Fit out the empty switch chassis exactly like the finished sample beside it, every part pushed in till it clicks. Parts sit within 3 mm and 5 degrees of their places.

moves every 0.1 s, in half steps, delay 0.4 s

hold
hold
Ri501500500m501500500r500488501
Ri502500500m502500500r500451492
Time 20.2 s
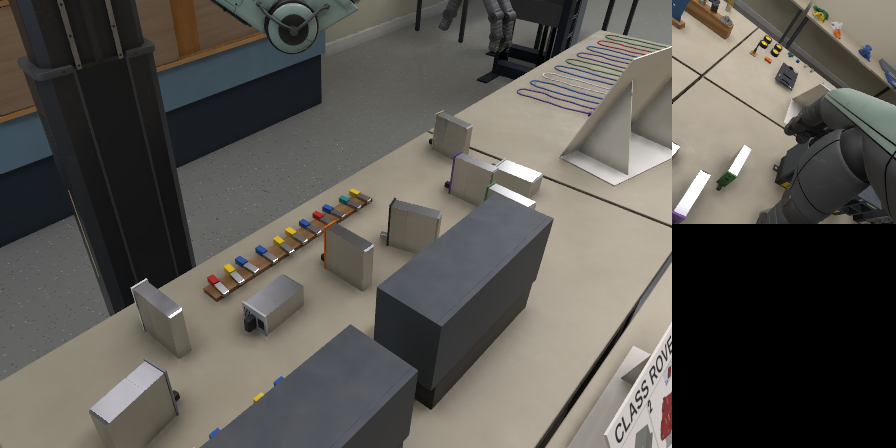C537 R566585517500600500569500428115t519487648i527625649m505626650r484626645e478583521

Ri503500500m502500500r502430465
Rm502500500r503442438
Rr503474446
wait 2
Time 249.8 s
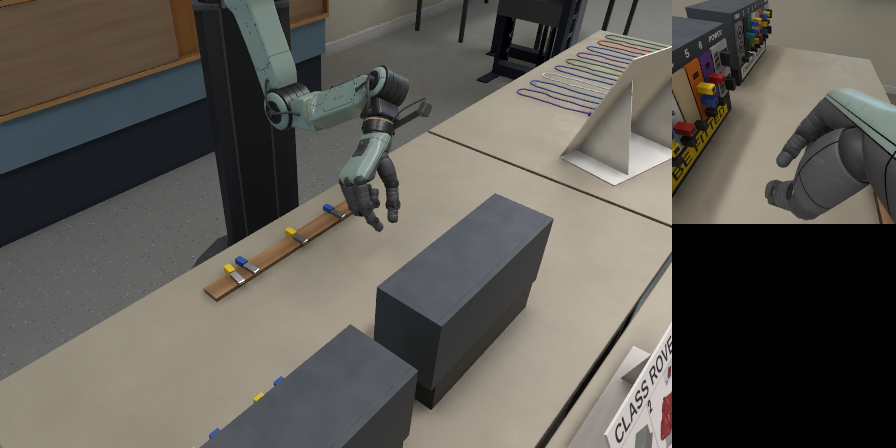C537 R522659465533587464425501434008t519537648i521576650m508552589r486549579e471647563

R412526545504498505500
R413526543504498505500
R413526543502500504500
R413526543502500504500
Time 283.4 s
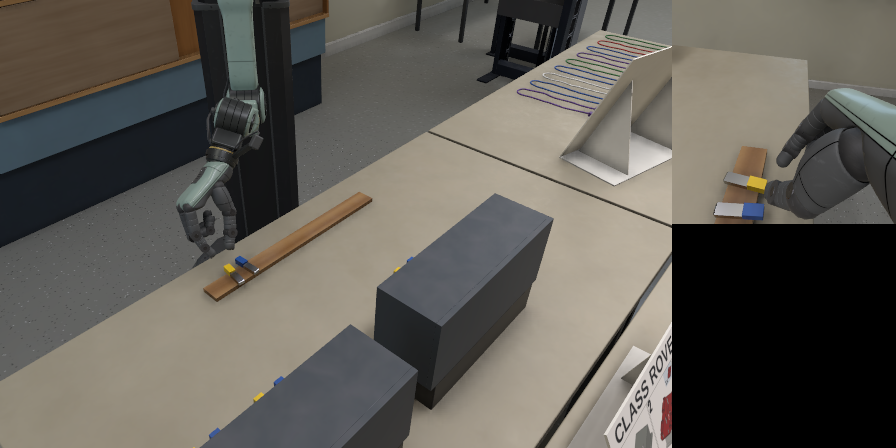C537 R443673460529587459419499441009t520536649i521576650m508552590r487548580e440657584

R502522497
R502514501
R502506501
Rt499500500
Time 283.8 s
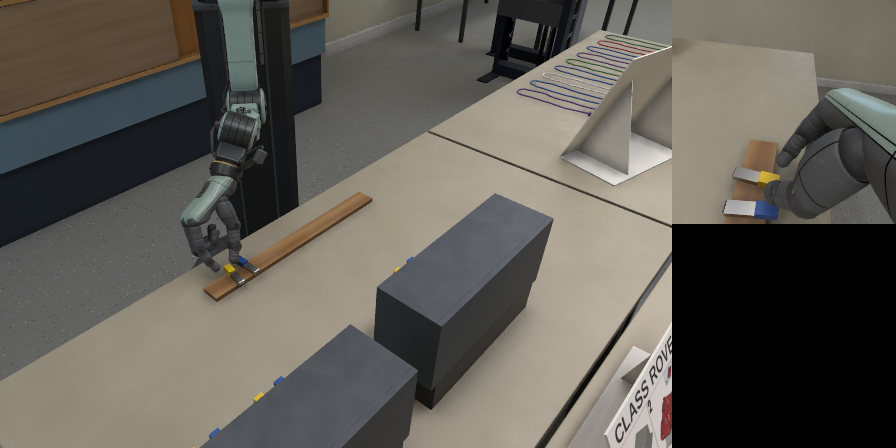C537 R446679456530587460419500441009t520536649i521576650m508552590r487548580e441656582

hold
Rt499501500i500498500
Rt499504500i500495500
hold
Rt500505500i501494500
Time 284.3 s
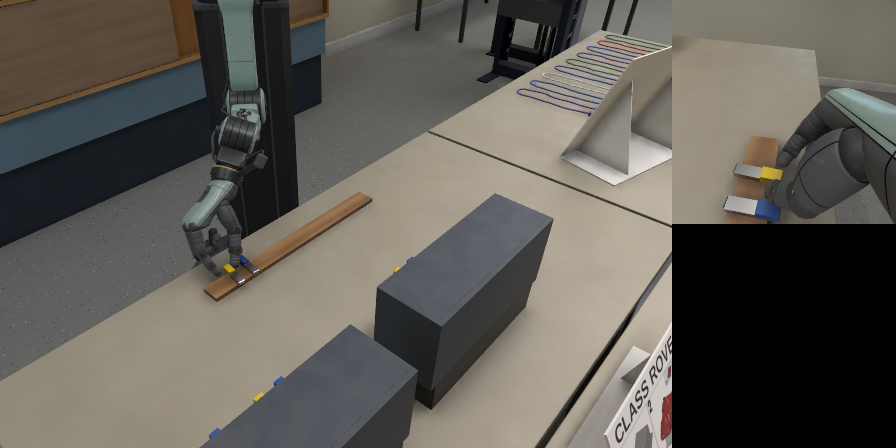C537 R446681456530587460419501441008t520537649i521576650m508552590r487548580e441656582

Rt500505500i501495500
Rt500503500i500499500
Rt500507498i501494498m500500499r500500499
Rt501514495i502487495m500500496r500500497
R499504497t501519493i503482493r500500496
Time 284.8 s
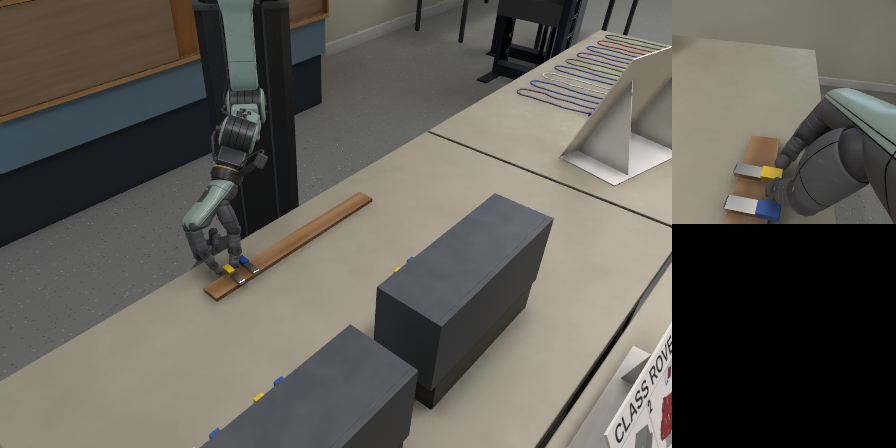C537 R446681456530587460419501441003t520539649i521571650m508552590r487548580e441656582

R499496497m500500496r500500496
R501482498m500500496r500500497
R504464500t502518494m500500496r500500497
R512454500m500500496r500501497
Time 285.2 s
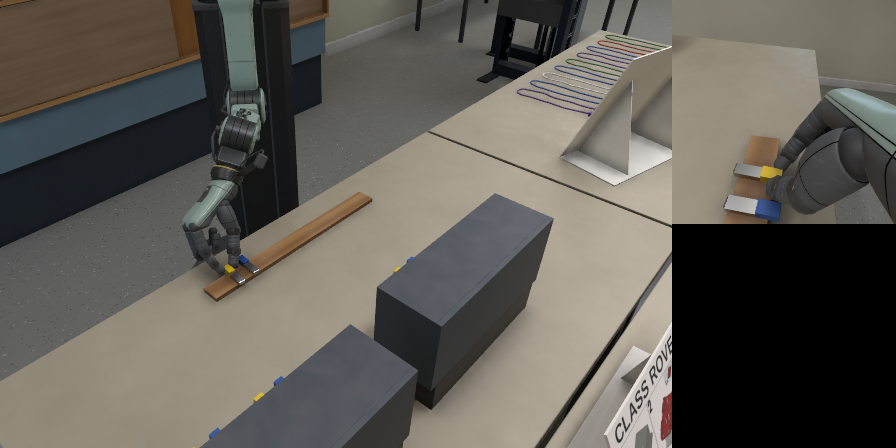C537 R446681456530587460419501441000t520541649i522569650m508553587r487548578e441656582

R543454495
R574460489500498500500m500500496r500501497
R592464488500496500500
R593466489m500500497r500501497
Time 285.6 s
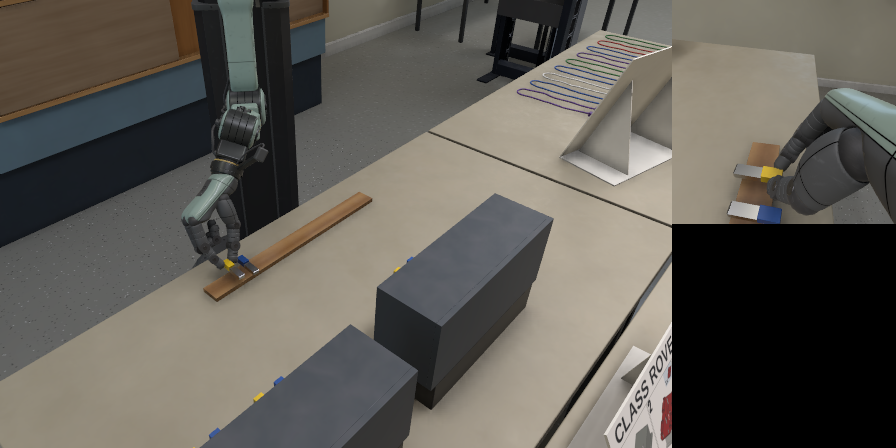C537 R446676456530587460419500441000t519542648i522569650m508553582r487548573e441656581

R593468489500496500500m500501497
R593470489
R595470490499496497500r500501499
R596468488499496497500
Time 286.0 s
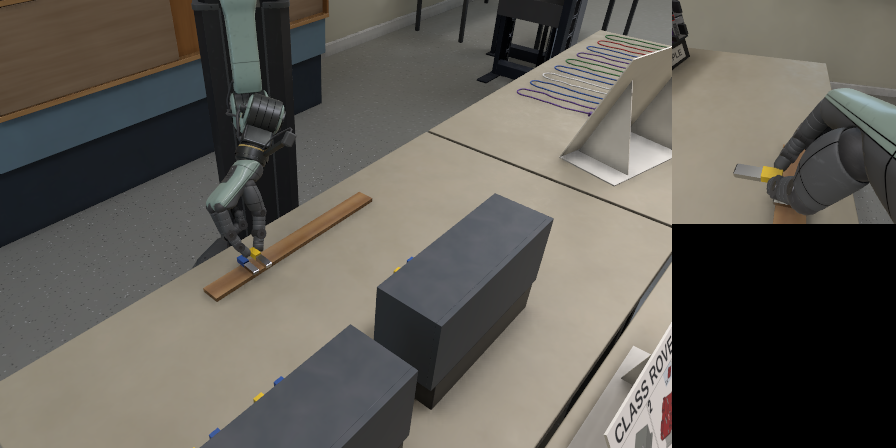C537 R463667454530587460420500440000t519542648i522568650m508553578r487550570e445655575

R593468489500496500500
R593468489500496500500
R595468490501496498500
R595466490501496498500
